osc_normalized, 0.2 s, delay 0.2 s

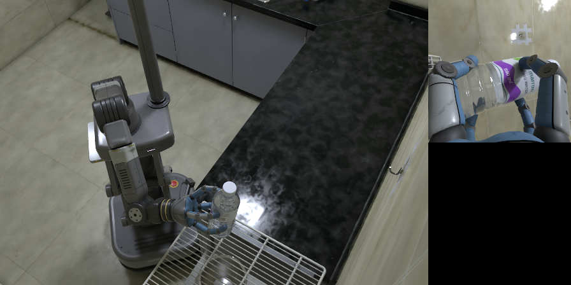R 552 256 413, 36 89 28, 55 -45 70, 76, tips 0 -48 123, 44 0 123, 0 42 123, -43 0 123. Camera 1019 178 1347, -58 9 -81, 22 98 -4

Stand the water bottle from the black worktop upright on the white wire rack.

[0.024, -0.053, -0.062, 0.022, 0.006, -0.036, 0.03, 0.000, 0.000, 0.000, 0.000, 0.000, 0.000, 0.000, 0.000, 0.000, 0.000, 0.000, 0.000]
